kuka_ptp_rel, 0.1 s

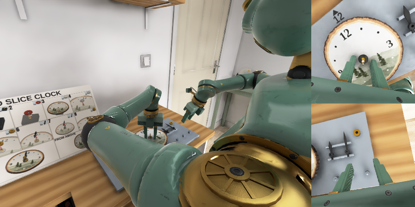R joints 96 60 -93 130 -147 92 45, 479 -234 92, 39 2 -92, 2 -100 -1, 44. L joints 88 7 -83 79 -141 112 -11, 520 -12 59, 2 0 -100, -72 -70 -1, 32. Torso joints 252. Base. Camera 85 354 483, 68 -61 -41, -66 -75 3

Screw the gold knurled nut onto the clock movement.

R: PTP_REL {A1 -0.02, A2 -0.13, A3 0.17, A4 -1.08, A5 1.40, A6 -0.84, A7 -1.87}
R: GRIP(35.4)
L: PTP_REL {A1 0.61, A2 0.16, A3 0.09, A4 0.30, A5 0.35, A6 0.46, A7 -0.09}
